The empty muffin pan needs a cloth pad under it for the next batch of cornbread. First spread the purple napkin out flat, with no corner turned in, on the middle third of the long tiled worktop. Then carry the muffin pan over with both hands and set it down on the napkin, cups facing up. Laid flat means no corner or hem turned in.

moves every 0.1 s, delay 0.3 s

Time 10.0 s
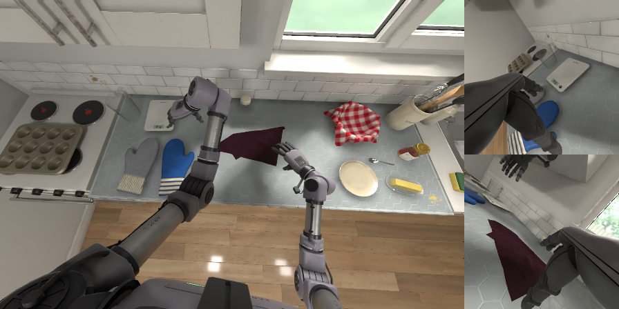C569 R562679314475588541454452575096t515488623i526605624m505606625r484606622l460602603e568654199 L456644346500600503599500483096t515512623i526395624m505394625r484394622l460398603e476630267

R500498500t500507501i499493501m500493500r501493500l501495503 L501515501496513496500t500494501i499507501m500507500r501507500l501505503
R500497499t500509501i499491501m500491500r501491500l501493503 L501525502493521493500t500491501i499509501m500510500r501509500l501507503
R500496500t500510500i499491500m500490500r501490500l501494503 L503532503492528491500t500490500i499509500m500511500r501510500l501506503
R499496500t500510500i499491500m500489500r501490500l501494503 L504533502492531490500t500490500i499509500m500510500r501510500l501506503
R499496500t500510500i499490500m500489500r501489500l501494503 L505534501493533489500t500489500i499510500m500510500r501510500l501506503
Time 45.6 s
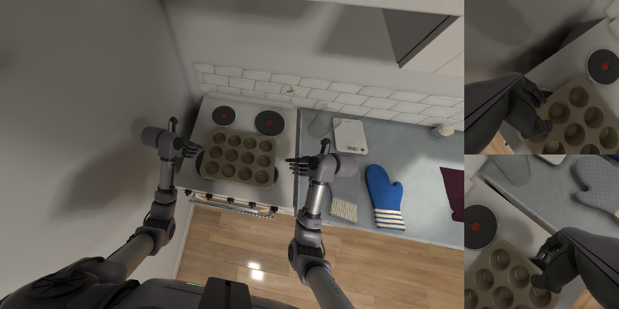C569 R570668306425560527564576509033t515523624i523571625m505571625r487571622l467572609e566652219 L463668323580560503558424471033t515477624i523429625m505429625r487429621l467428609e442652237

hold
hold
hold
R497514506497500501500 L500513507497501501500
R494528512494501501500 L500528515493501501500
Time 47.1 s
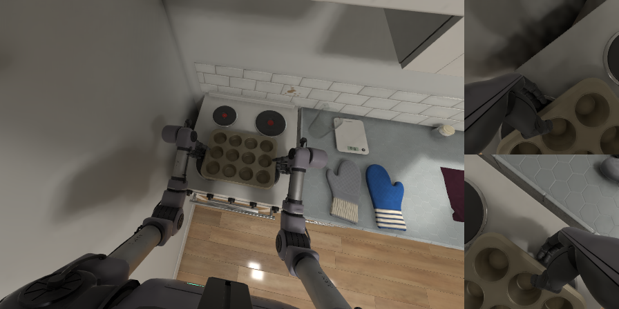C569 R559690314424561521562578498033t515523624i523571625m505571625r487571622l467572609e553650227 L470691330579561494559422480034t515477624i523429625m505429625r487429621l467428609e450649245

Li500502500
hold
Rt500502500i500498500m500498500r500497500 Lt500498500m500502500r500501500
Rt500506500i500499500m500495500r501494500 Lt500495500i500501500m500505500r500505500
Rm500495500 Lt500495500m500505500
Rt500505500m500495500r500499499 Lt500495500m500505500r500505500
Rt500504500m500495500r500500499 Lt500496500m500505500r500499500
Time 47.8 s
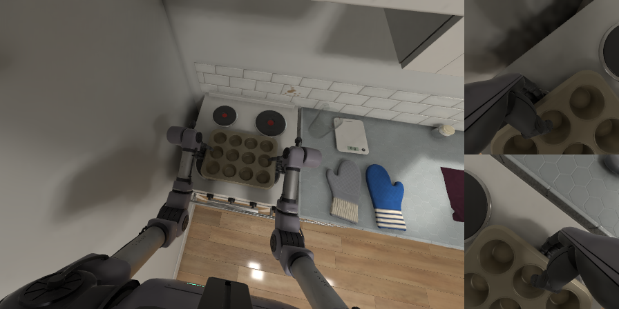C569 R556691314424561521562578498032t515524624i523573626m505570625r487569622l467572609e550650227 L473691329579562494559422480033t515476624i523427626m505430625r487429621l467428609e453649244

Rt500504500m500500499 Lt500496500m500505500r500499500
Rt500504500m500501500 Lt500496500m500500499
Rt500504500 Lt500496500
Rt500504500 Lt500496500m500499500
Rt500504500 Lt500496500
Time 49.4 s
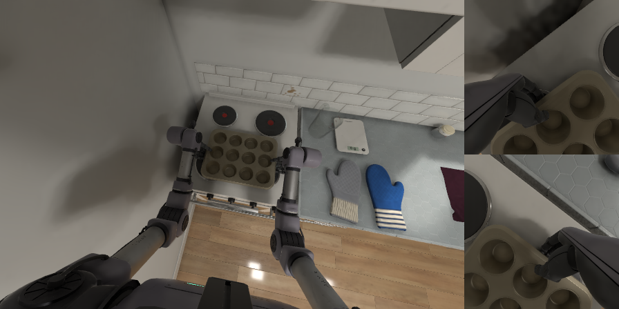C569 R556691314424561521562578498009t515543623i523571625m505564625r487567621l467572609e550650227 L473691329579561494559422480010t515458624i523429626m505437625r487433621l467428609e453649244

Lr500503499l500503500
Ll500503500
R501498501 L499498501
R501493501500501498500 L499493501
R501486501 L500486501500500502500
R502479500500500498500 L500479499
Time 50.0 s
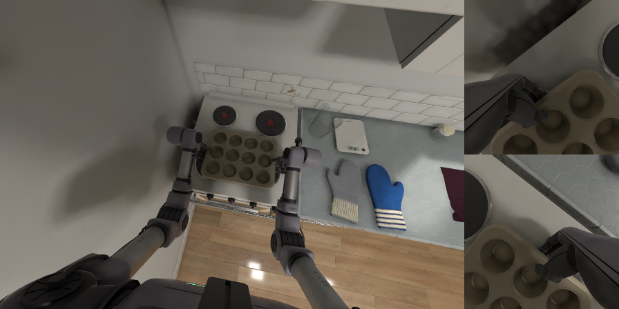C569 R556691314423561521562579499008t515544623i523571625m505563625r488566621l467572609e550650227 L473691329579561493559421480008t515457623i523430625m505438625r488434621l467428609e452649244

R504474499 L502474497501499502500
R505471496500499498500 L503471494
R506470495 L504470492500499501500
R506471495 L504472492500498501500
R505476496500499499500 L503477494
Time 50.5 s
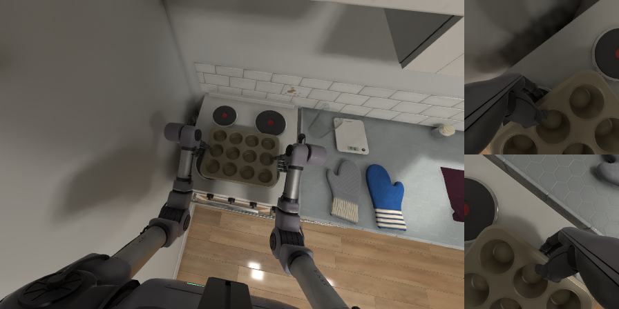C569 R557680314424562521563578499008t515544623i523571625m505563625r488566621l467572609e550649228 L474680327578562494560422480008t515457623i523430625m505438625r488434621l467428609e455649244

R503487498 L501486496
R501494500
hold
Rt503521490l500497500
hold
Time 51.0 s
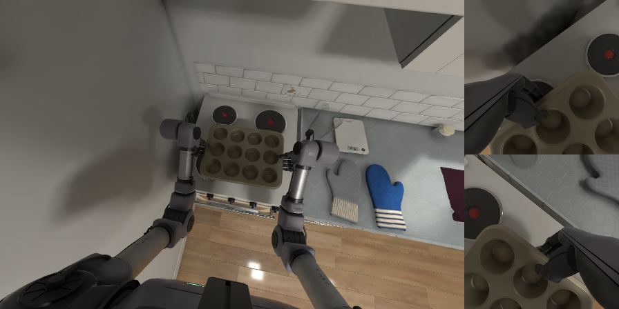C569 R559670312424562520563578500008t515544623i523571625m505563625r488566621l467572609e551649230 L476670325578562496560422481008t515457623i523430625m505438625r488434621l467428609e458649244

B500498500
Lt503478490r500502500l500503500 B500494500
B500489500
B500485500
B500482499
B500478499
L500498501500500502500 B499473500
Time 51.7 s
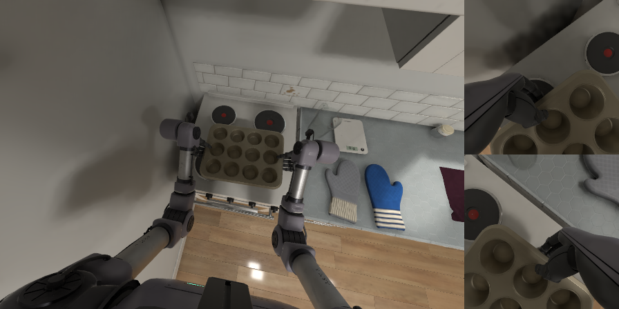C569 R558670312424562520563578500008t515544623i523571625m505563625r488566621l467572609e552649230 L476670325579562496560422481008t515457623i523430625m505438625r487434621l467428609e458649244

R502498500 B499469500
B500466499
Lr500503499l500503500 B500462499
B499458499
B499454499
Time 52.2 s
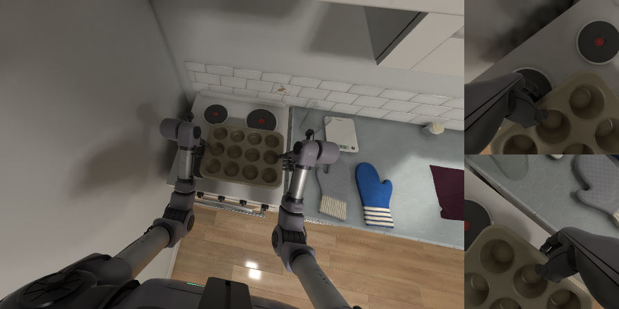C569 R559670312424562520563578500008t515544623i523571625m505563625r488566621l467572609e554649230 L476670325578562495560423481008t515457623i523430625m505438625r487434621l467428609e460649244

B500451499
B500447499
Rt502520491r500496499l500497500 B499445499
B499442499
B499440499
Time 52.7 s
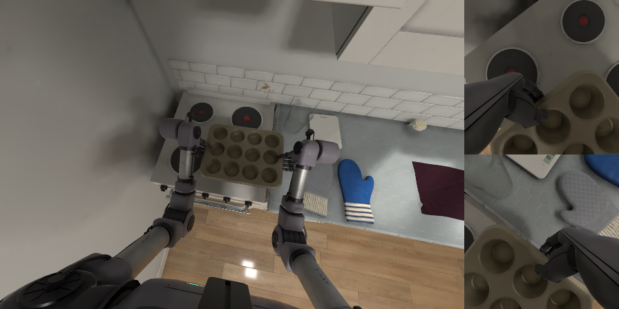C569 R559670312424562520563578500008t515544623i523571625m505563625r488566621l467572609e554649229 L476670325578562495560423481008t515457623i523430625m505438625r488434621l467428610e461649244

Lt504479490l499503500 B499438499
B499434499
Ll499503499 B499432499
Lt503479490m500504499l499502499 B500431499
L499499500500499502500l499503500 B500429499
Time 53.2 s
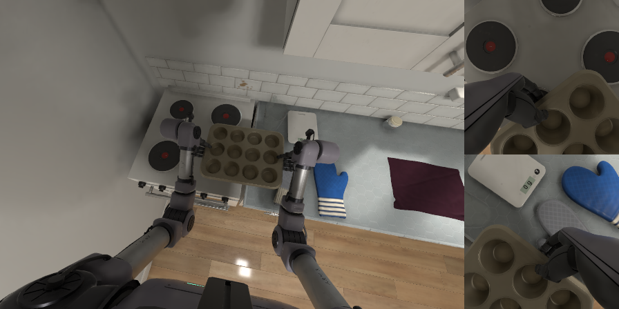C569 R558670312424562520563578500008t515543623i523571625m505562625r488566621l467571609e555649229 L476670325578562495560423481008t516457623i523430625m505438625r488434621l467428610e462649244

B499427499
L501500500 B499427498
Rl499498500 B499425498
R501499501500500498500m500496499l499498500 B499423499
Rl499498500 B499423499
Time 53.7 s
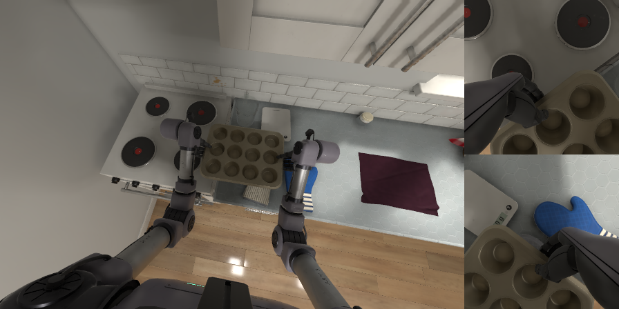C569 R559670312424562520563578500008t515543623i523571625m505562625r488566621l467571609e555649229 L476670325578562496561423482008t516457623i523430625m505438625r488434621l467428609e462649244

Rl499498500 B499424499
Rm500496498l499498500 B499423498
Rl499498500 B499423498
Rt503520491i499487497l499498500 B499422499
Rl499498500 B499424499
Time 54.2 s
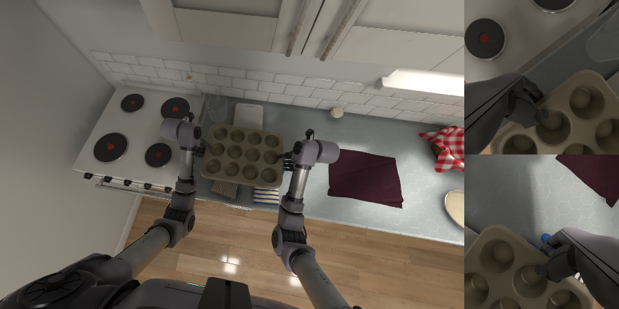C569 R559670312424562520563577500008t515543623i523571625m505563625r488566621l467571609e555649229 L476670325578563496561423482008t516457623i523430625m505438625r488434621l467428609e462649244

Rl499498500 B499425499
R501499500l499498500 B499427498
Rl499498499 B499427498
Rl499498499 Lt502480491m500505498l499503500 B499428499
Rl499497500 B499432499
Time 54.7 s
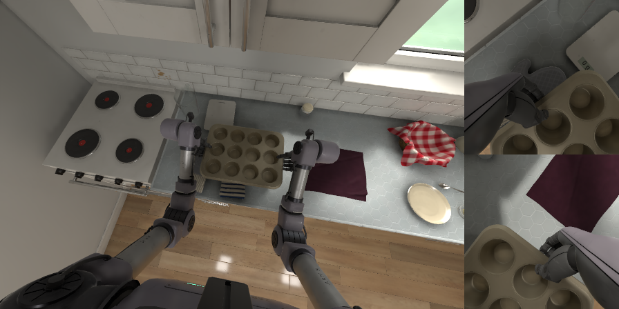C569 R559670312424562520563577500008t515543623i523571625m505562625r488565621l467571609e555649229 L476670325578563496561423482008t516457623i523430625m505438625r488434621l467429609e462649244

Rl499497500 B499434499
Rt502519491l499497500 B499435499
Rl499497500 B499436499
Rm500497499l499498500 B499440499
Rl499498500 Ll499503500 B500442499
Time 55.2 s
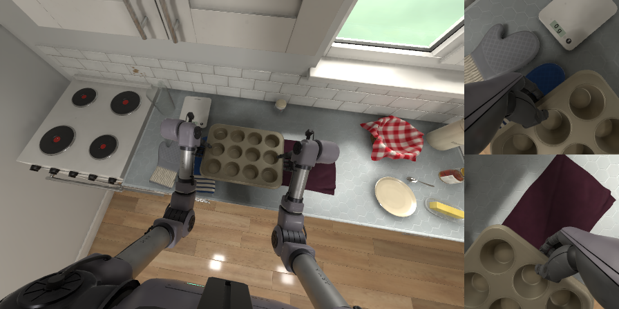C569 R558670312424562520563577500008t515543623i523571625m505562625r488565621l467571609e555649229 L476670325578563496561423482008t516457623i523430625m505438625r488434621l467429609e462649244

Rl499497500 Ll499503500 B500445499
Rl499497500 Ll499503500 B499449499
Rl499497500 Ll499503500 B499453499
Rl499498500 Ll499503500 B499455499
Rl499498500 Ll499503500 B500459499
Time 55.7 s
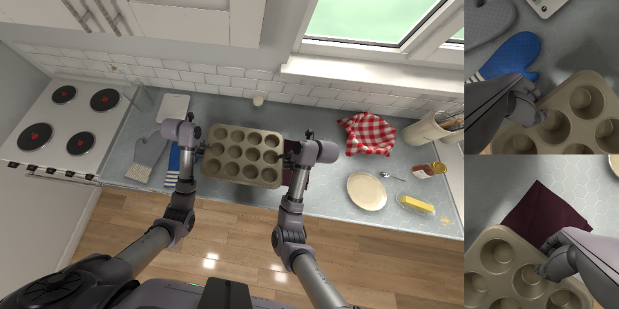C569 R559670312424562520564577500008t515543623i523571625m505563625r488565621l467571609e554649229 L476670325578562496561423482008t516457623i523430625m505438625r488434621l467429609e461649244

Rl499497500 Li499515496l499503499 B500462499
R501499500499501498500l499497500 Li499515496l499503499 B500466499
Rt502519492l499497500 Li499515496l499503500 B499470500
Rl499498500 Li499515496l499503500 B499474500
R500499501500500499500l499497500 Li499515496l499503500 B500478500
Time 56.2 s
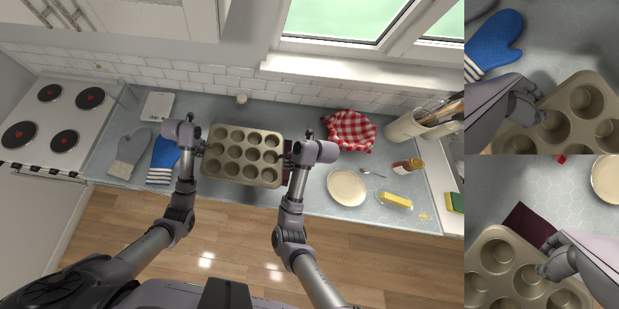C569 R559670312424562520564577500008t515543623i523571625m505563625r488565621l467571609e551649230 L476670325578562496561423482008t516457623i523430625m505438625r488434621l467429609e458649244

R501499501l499497500 Li499515496l499503500 B500482499
Rl499497500 Li499515496l499503500 B500487499
Rl499498500 Lt502481491i499515496l499503500 B500490500
R500499500l499498500 Li499515496l499503500
Rl499497500 Li499515496l499503500
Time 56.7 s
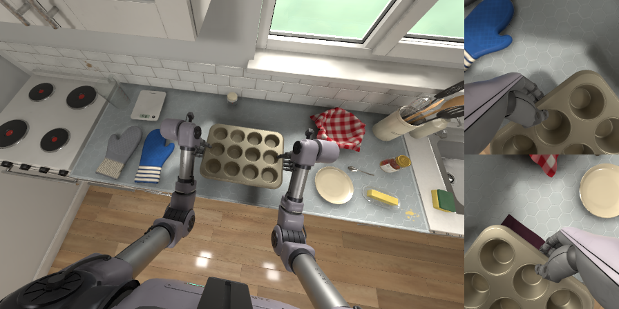C569 R559670312424563520564577500008t515543623i523571625m505563625r488565621l467571609e552649230 L476670325578563496561423482008t516457623i523430625m505438625r488434621l467429609e459649244

Rl499497500 Ll499503500
Rl499497500 Ll499503500
Rl498497500 Ll499503500
Rl498497500 Ll499503500
Rl498497500 Lr500503499l499503500
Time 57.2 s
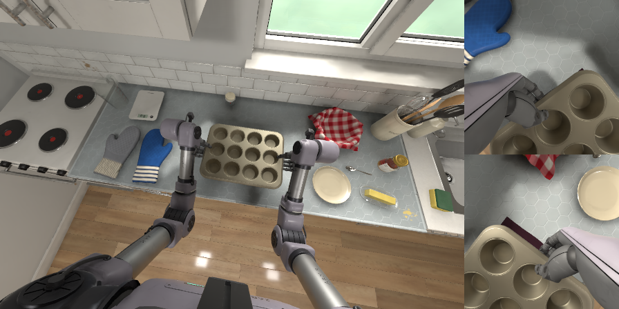C569 R558670312424562520564577500008t515543623i523571625m505563625r488565621l467571609e551649230 L476670325578563496561423482008t516457623i523430625m505438625r488434621l467429609e458649244

Rl498497500 Ll499503500
Rl498497500 Lt502481492l499503500
Rt502518492r500496499l498497500 Ll499503500
Rl498497500 Ll499503500
R502503504l498497500 L501503504l499503500
R505512511l498497500 L504512511l499503500
R507520518l498497500 L506520518l499503500
R509526521500500499500l498497500 L508526522501500501500m500504499l499503500
R508530520l498497500 L507529521501500500500l499503500
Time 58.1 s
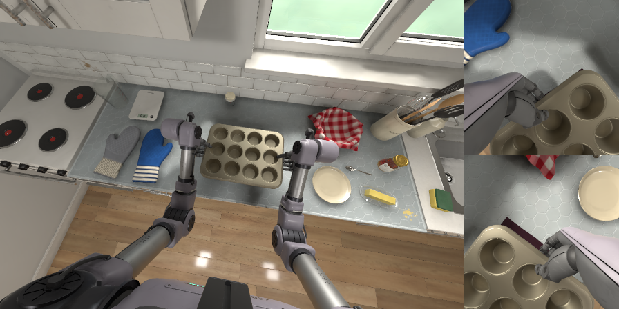C569 R559672313424563519564577500008t515543623i523571625m505563625r488565621l467571609e551649230 L476672326578563496561423482008t516457623i523430625m505438625r488434621l467429609e458649245

R506530513500501499500l498497500 L505530514l499503500
R503526506500501499500l498497500 L501526507l499503500
R501523502l498497500 L500523502500500502500l499503500
R501517501l498497500 L500517500l499503499
R501510500l498497499 L499510501l499503499
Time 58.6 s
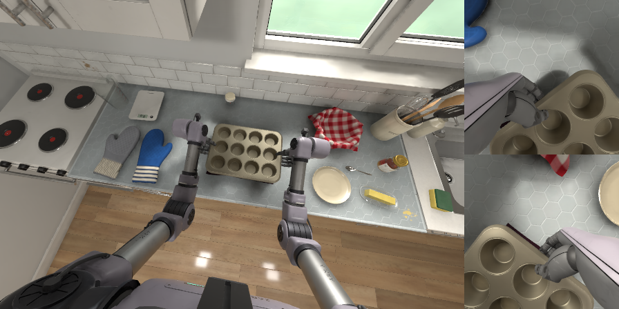C569 R562688322424562519563578500008t515543623i523571625m505563625r488565621l467571609e556647234 L479688335579561495560422481008t516457623i523430625m505438625r488435621l467429609e458646250

R501505500l498497499 L499505501m500504498l499503500
Ri500487497l498497500 Ll499502500
Rl498498500 Li499513497l499502500
Ri500488497l498498500 Lm500503499l499503500
Rm500498499l498498500 Ll499503500
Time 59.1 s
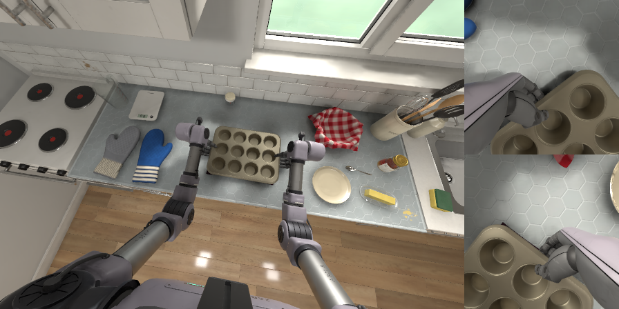C569 R562693322424562520563578500008t515542623i523570625m505562625r488565621l467571609e556647234 L479693335579562495560422481008t516458624i522431625m505439625r488435621l467429609e458647250

R500499500l498498500 L500499500l499503500
Rl498498500 Ll499503500
Ri500489498l498497500 Ll499503500
Ri500489498l498497500 Ll498503500
Ri500488497l498497500 Ll498503500
Ri500488497l498497500 Ll498503500
Ri500488497l498497500 Ll498503500
Ri500488497l498497500 Ll498503500
R500500500500500500500t501514494i500491498r500497499l498498500 L500500500500500500500t501485494i500510498m500502499r500502500l499502500
Rt500505499i500497500m500499500r500499500l499499500 Lt500495498i500503499m500501499r500501500l500501500
Rt500499500i500501500m500501500r500501500l500501500 Lt500501500i500499500m500499500r500500499l500499500
Lr500499500
Rm500501500r500501500l500501500 Lt500501500m500499500r500499500l500499500
Rt500499500i500501500m500501500r500501500l500501500 Li500499500m500499500r500499500l500499500
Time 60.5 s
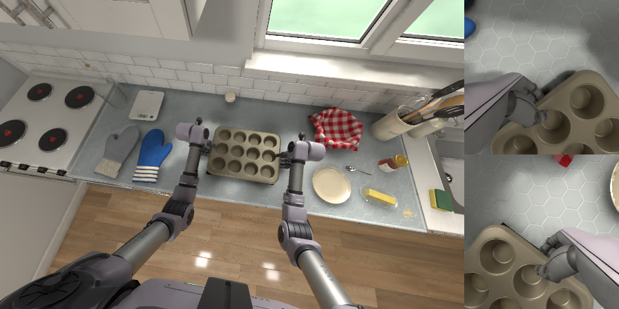C569 R562693322424561520563578500010t515541624i523571625m505563625r488565621l467571609e557647234 L479693335579561495559422481010t515458624i523429625m505438625r488434621l467429609e457647250

Rt500497500i500502500m500503500r500503500l499503500 Lt500503500i500498500m500497500r500497500l499497500
Rt500489500i501507500m500508500r499508500l499506500 Lt500510500i501494500m500493500r499492500l499494500
Rt500487499i501508500m500509500r499508500l499507500 Lt500512498i501491500m500491500r499490500l498493500
Rm500505500 Lt500511499i501494500m500494500r499494500
Rt500493500i500501500m500501500r500501500l500501500 Lt500508500i500498500m500498500
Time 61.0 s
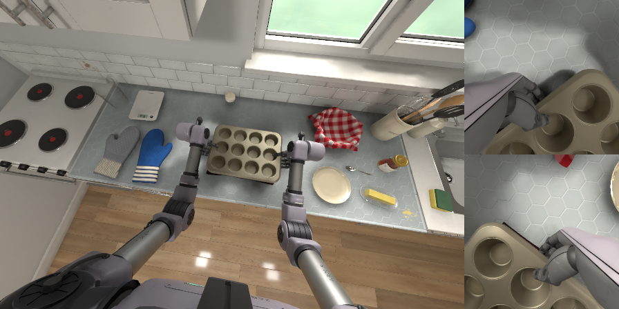C569 R562693322424562520563578500020t515534625i523573625m505565625r487568621l466574609e556647234 L480693335579562495560422481021t515467625i523427625m505436625r487432621l466427609e458647249

Ri500499500r500498500l500499500 Li500501500r500500501l500501500
Ri500498500l500498500 Li500502500r500501500
Ri500497500r500498500l501498500 Li500503500l501502500
Ri500497500l501497500 Li500503500r500502500l501503500
Ri500497500 Li500503500r500502500
Rl501497500 Li500503500r500502500l501503500
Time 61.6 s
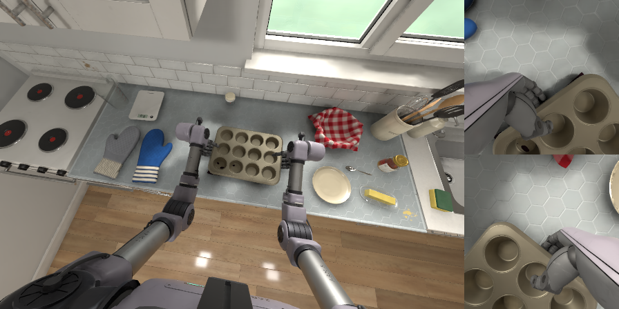C569 R562693322424562520563577500039t515521624i523579625m505572625r487573621l465578609e556647234 L479693335578562495560422481039t515479624i523422625m505428625r487424621l465421609e458647250

Ri500498500 Li500503500r500502500
Ri500498500 Li500503500l501503500
Ri500498500l500498500
R501500500i500498500 L499500500
R508501499i500498500 L492501501i500501500m500499501
R516501498i500498500l500498501 L484502503
R521500496m500502501 L479500504
R522496496l500499500 L477496503
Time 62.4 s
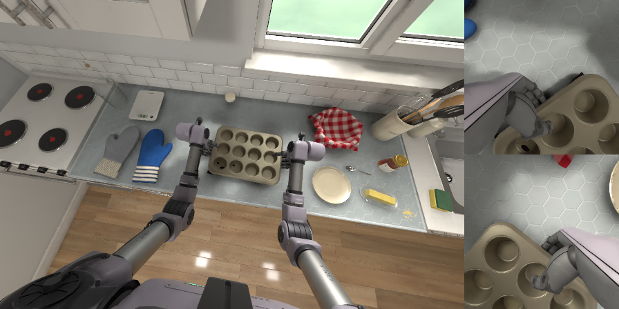C569 R564693322424562520563578500036t515521624i523575625m505571625r487573621l466574609e557647234 L478693335578562495560422481036t515479624i523428625m505429625r487428621l466427609e457647250

R520486496i500499500 L479486502
R517474496i500498500 L483474501m500500499
R510465491502500500500 L488465496502500499500
R504461485503500500500m500499499 L492462487504500499500
R499461476505500500500 L493461477505500499500
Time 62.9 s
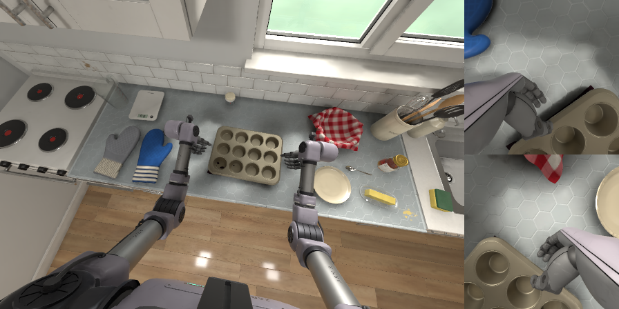C569 R574688320424562520563577500036t515521624i523573625m505573626r487573621l467572609e566647233 L467687336578562495560422481036t515479624i523428625m505428626r487428621l466427609e448647251

R496461472506499500500 L495461473506500499500
R495464472506499499500 L496464472506501499500
R496471477505499499500 L497470476505501498500
R497483488503499500500 L498483487503501499500
R498494496 L499494496
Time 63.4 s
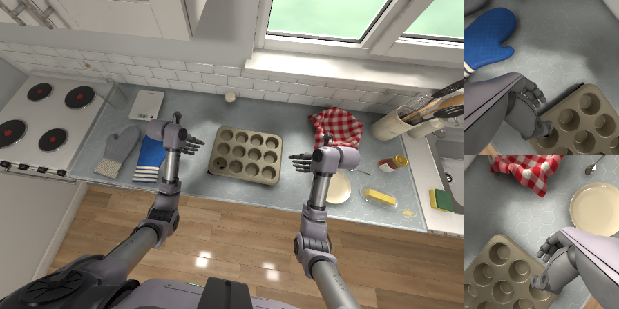C569 R574667308425561526565576507035t515521624i523572625m505572625r487573621l467572609e570650221 L464667325579561502560424474036t515479624i523428625m505428625r487428621l466427609e443651242

R500499500 L501499500500500499500
R500500500500500501500
hold
hold
hold
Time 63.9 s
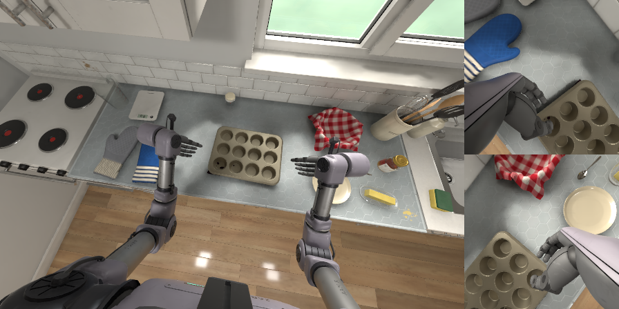C569 R574662305425560527564576509035t515521624i523572625m505572625r487573621l467572609e572651218 L464662322580560503559424471036t515479624i523428625m505428625r487428621l466427609e442652239

hold
R501500500
hold
hold
hold
hold
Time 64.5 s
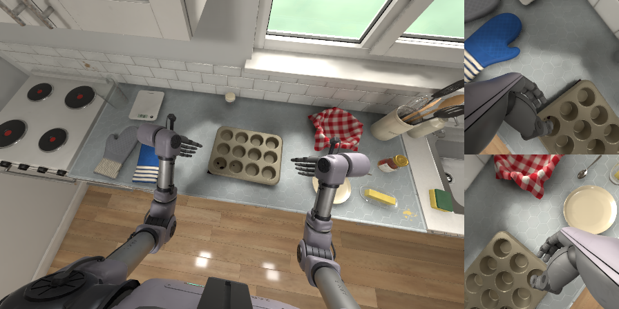C569 R574662305425560527564576509035t515521624i523572625m505572625r487573621l467572609e572651218 L464662322580560503558424471036t515479624i523428625m505428625r487428621l466427609e441652239

hold
hold
hold
hold
hold
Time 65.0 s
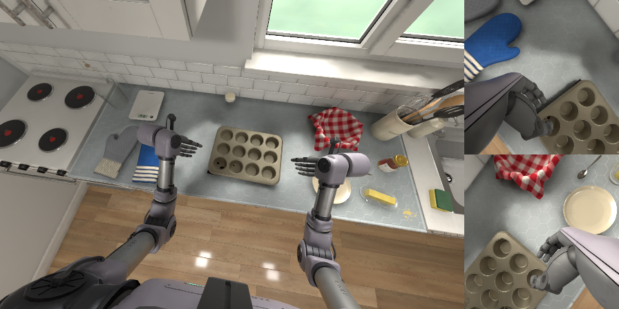C569 R574662305425560527564576509035t515521624i523572625m505572625r487573621l467572609e572651218 L464662322580560503558424471036t515479624i523428625m505428625r487428621l466427609e441652239

hold
hold
hold
hold
hold
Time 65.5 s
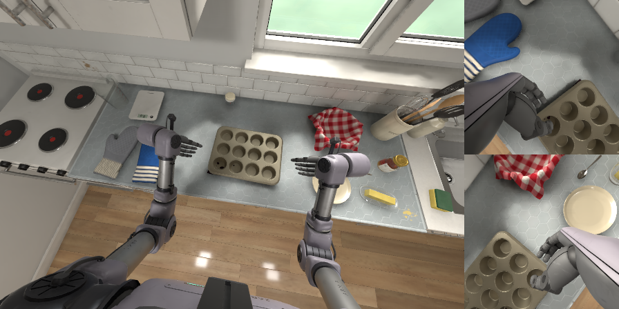C569 R574662305425560527564576509035t515521624i523572625m505572625r487573621l467572609e572651218 L464662322580560503558424471036t515479624i523428625m505428625r487428621l466427609e441652239

done
